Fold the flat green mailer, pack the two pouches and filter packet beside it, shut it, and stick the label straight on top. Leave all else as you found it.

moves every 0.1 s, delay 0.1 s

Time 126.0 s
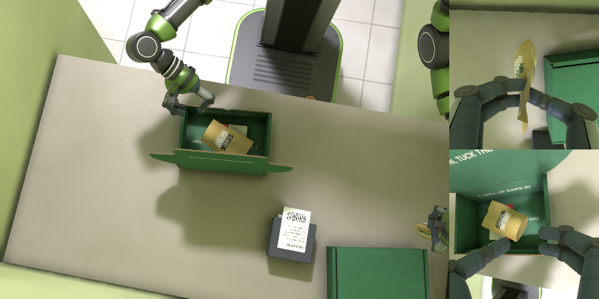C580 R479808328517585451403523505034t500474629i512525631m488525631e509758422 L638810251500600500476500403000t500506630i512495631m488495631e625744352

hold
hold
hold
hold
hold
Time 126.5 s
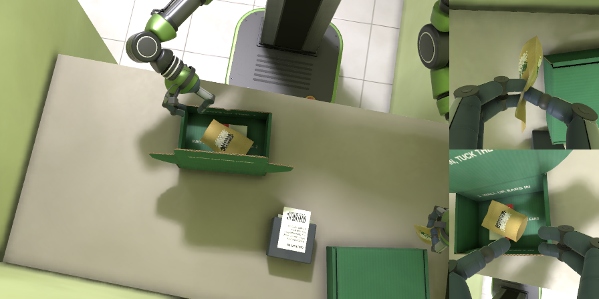C580 R479808328517585451403523505034t500474629i512525631m488525631e509758422 L638810251500600500476500403000t500507630i512494630m488496631e625744352

hold
hold
hold
hold
hold
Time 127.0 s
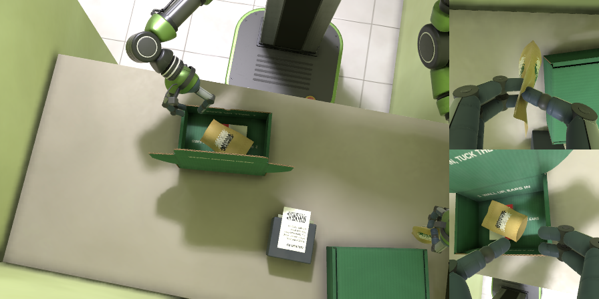C580 R479808328517585451403523505034t500474629i512525631m488525631e509758422 L638810251500600500476500403000t500506629i512494632m488496630e625744352

L483494517499509498500m500505498
L465489533498519497500
L451485546498526496500
L446483550498528495500
L445482552498529495500
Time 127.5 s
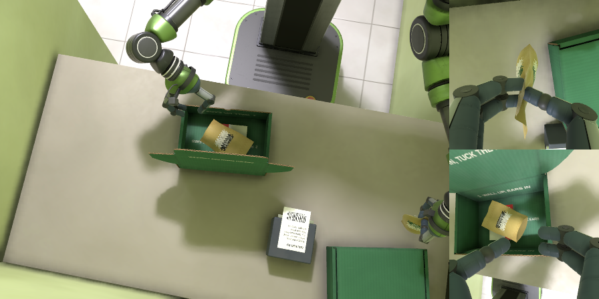C580 R479808328517585451403523505034t500474629i512525631m488525631e509758422 L627807260503600498457500410000t500506629i512493632m488496631e620751365

L445483551498529495500
L445483551498529496500
L445483551498529496500
L446483552498529496500
L446483552498529495500
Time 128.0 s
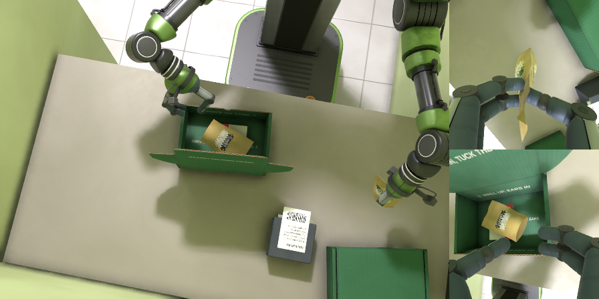C580 R479808328517585451403523505034t500474629i512525631m488525631e508758422 L604800280509599492425501434000t500505629i512493632m488496631e615757383

L446484552499529495500
L445484552499530496500
L445484551499530496500
L445484551498529496500
L446483551498529496500
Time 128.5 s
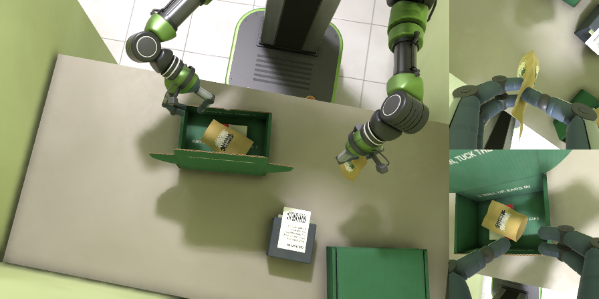C580 R479808328517585451403523505034t500474629i512525631m488525631e508758422 L582793300511598485405506469000t500508631i512494632m488494631e614758395

L446483552498529496500
L446484552499529496500
L449485549499528496500
L463489536499520497500m500508494
hold
